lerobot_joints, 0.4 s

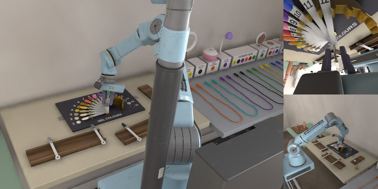R joints 28 53 36 95 -35 67 34, 556 -1 875, -28 25 -93, -65 -76 0, 22. Torso joints 525. Base. Camera -444 513 1679, 68 -48 -56, -53 -84 8
{"j1.pos": 28.1, "j2.pos": 52.8, "j3.pos": 36.3, "j4.pos": 95.1, "j5.pos": -34.8, "j6.pos": 67.1, "j7.pos": 33.8, "grip.pos": 31, "t1.pos": 524.8, "forward.pos": 0.0, "left.pos": 0.0, "turn_left.pos": 0.0}

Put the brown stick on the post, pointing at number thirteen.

{"j1.pos": 32.6, "j2.pos": 46.0, "j3.pos": 38.0, "j4.pos": 99.6, "j5.pos": -35.7, "j6.pos": 72.1, "j7.pos": 25.3, "grip.pos": 31, "t1.pos": 524.8, "forward.pos": 0.0, "left.pos": -0.1, "turn_left.pos": 0.0}
